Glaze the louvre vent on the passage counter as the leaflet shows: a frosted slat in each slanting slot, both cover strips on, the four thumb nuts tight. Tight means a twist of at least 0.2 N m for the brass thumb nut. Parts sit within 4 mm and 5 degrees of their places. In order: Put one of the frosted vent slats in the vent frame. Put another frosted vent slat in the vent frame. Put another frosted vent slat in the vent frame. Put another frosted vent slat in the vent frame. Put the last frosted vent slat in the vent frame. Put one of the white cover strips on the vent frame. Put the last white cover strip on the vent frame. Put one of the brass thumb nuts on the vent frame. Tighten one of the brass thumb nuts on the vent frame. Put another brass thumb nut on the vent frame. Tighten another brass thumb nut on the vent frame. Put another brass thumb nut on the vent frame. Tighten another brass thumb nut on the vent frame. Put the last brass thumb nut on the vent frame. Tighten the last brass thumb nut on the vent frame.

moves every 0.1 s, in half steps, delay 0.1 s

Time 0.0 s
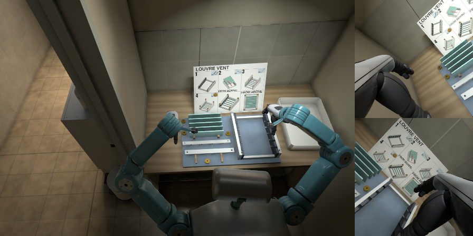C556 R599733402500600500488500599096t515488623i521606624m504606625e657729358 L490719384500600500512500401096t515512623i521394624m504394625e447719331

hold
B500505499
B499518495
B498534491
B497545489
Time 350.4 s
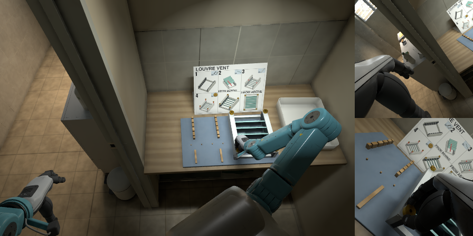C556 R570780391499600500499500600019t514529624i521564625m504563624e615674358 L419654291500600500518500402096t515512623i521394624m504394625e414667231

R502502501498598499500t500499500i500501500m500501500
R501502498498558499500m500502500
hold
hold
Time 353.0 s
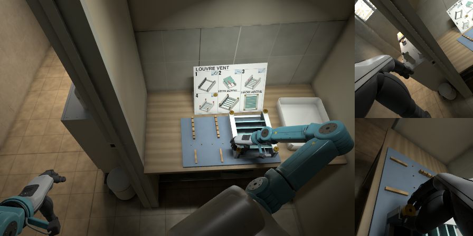C556 R570780391499600500421499561023t515526624i521564625m504565625e622673350 L419654291500600500518500402096t515512623i521394624m504394625e414667231

R499502502500608500500t501511497i500497498m500499499e458484539
R502502501500610500500t501512497i500496498m500498499
R502500501500612500500t502512497i500496499m500497499
R500500503500612497500
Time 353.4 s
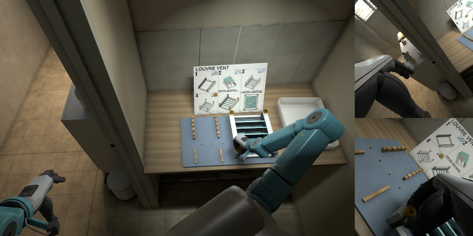C556 R570780391499600500478500598021t514527624i521563624m504564624e616672356 L419654291500600500518500402096t515512623i521394624m504394625e414667231

R500500503500612497500t502506499i500499500m500500501
R502500501500586497500t501500500i500504501m500504501
R500500500501504498500t501496501i500506501m500505501
R499500502502428501500i500506501m500505500
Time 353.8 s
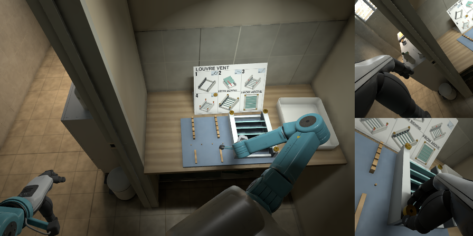C556 R570780391500600500550500587021t514528624i521564624m504564625e616689362 L419654291500600500518500402096t515512623i521394624m504394625e414667231

R499498502502394501500t501497501i500503501m500503500
R500498500500388500500t501498500
R500500500500386500500
R500500497500388500500
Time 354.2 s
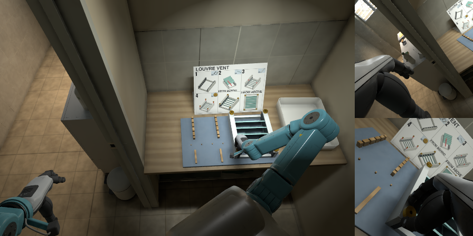C556 R570780392500600501479499598031t516524625i521569626m504569625e616672356 L419654291500600500518500402096t515512623i521394624m504394625e414667231

R503500495500392500500t499501500
R505500496498394499500i500496500m500498500
R507502497498392499500t499503499i500497499m500499500
R503502500500404500500t500507499i500495499m500498500
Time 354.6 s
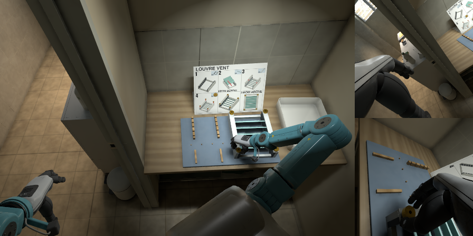C556 R570780391500600500421499562030t515523625i521568626m504569625e623675350 L419654291500600500518500402096t515512623i521394624m504394625e414667231

R500500500500480500500t500503500i500497500m500498500
R500500500500562500500t500500501m500496500
R498498499500600500500t500502500m500499500
R497498500499606502500t501507498i499497498m500499499e443442540
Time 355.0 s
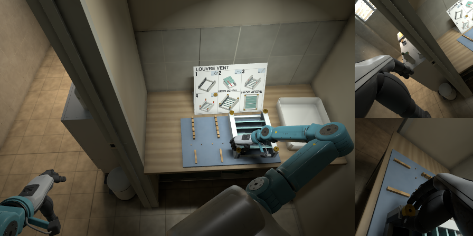C556 R570780391500600500417500555024t515526625i521564626m504565625e623674350 L419654291500600500518500402096t515512623i521394624m504394625e414667231

R498502503499608502500t501511497i499495498m500499499
R500502503500612500500
R500500503501612498500t502512497i500495499m500497499
R500500503500612497500t502509498i500496499m500498500
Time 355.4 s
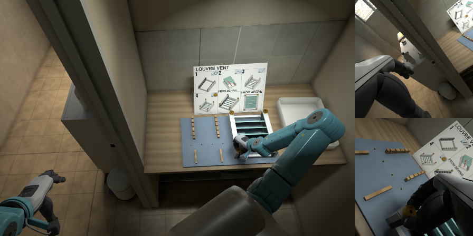C556 R570780391499600500482500598021t514528624i521562624m504564624e616674358 L419654291500600500518500402096t515512623i521394624m504394625e414667231

R500500503498612499500t501503499i500498499m500500501
R500500500500600500500t500499500i500500499m500502500
R500500500501528498500t500498500i500501500m500502500
R499502502501444498500t500498500i500501500m500503500
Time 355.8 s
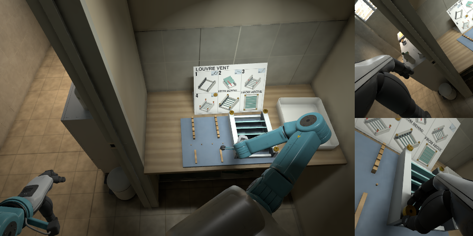C556 R570780391499600500549500587021t514527624i521563624m504564625e616688362 L419654291500600500518500402096t515512623i521394624m504394625e414667231

R499500502500400500500
R498498499500388500500
R498498499502386501500
R498500499500386500500
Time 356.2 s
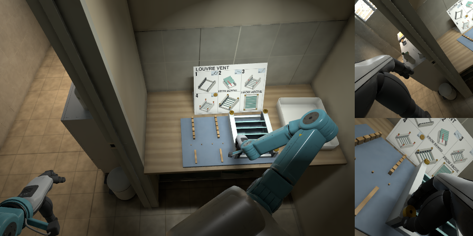C556 R570780391500600501485499599025t514525624i521564624m504567624e616672356 L419654291500600500518500402096t515512623i521394624m504394625e414667231

R501500498500392500500
R506500499500400500500
R506500499498402499500t501501500i500503501m500501501
R504502501498398499500t501505499i500500501m500499500
